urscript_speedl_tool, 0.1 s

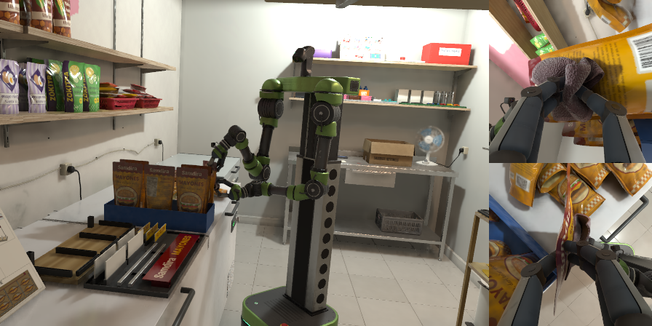R -142 393 2004, -29 91 31, 73 0 68, 0, tips 0 -12 150, 12 -2 143, -12 2 145. L -128 475 2022, -95 -32 -3, -25 80 -54, 1, tips 0 12 145, 12 -7 147, -12 -5 147. Base. Camera 1477, 1 17 99, 100 -6 0

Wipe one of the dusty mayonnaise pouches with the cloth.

speedl(in_tool([0.000, 0.000, 0.000, 0.00, 0.00, 0.00]), a=5) # right
rq_move(255) # right
set_thumb([0.000, 0.000, 0.000]) # right
set_index([0.000, 0.000, 0.000]) # right
set_middle([0.000, 0.000, 0.000]) # right
speedl(in_tool([0.127, 0.175, -0.083, -0.03, -0.04, 0.00]), a=5) # left
rq_move(255) # left
set_thumb([0.000, 0.000, 0.000]) # left
set_index([0.000, 0.000, 0.000]) # left
set_middle([0.000, 0.000, 0.000]) # left
set_base([0.000, 0.000, 0.00])
